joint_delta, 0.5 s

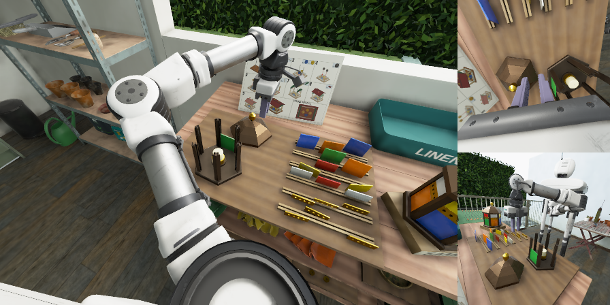R joints -47 107 82 92 73 98 56, 766 -11 209, -1 0 -100, -97 24 1, 20. Torso joints 638. Base. Camera 247 14 577, 65 12 -75, 18 -98 0

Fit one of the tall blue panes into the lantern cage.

R678496551402515477386500 B500500500
